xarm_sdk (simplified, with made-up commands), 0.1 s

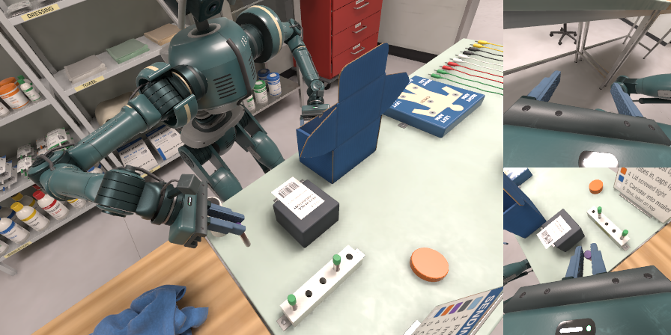R 456 -385 994, 49 52 -70, 72 -69 0, 15. L 266 203 707, 45 -79 -42, -87 -50 0, 94. Base. Camera 723 -526 1414, -56 45 -70, 75 63 -20
right.set_servo_cartesian([455.8, -384.6, 993.7, -179.7, -45.3, 46.2])
right.set_gripper_position(114)
left.set_servo_cartesian([266.3, 203.2, 706.8, 179.7, -65.4, -59.7])
left.set_gripper_position(727)
base.move(0.0, 0.0, 0.0)

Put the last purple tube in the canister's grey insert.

right.set_servo_cartesian([401.1, -395.2, 1002.9, -181.2, -44.3, 46.7])
right.set_gripper_position(90)
left.set_servo_cartesian([266.2, 203.0, 707.0, 179.8, -65.4, -59.7])
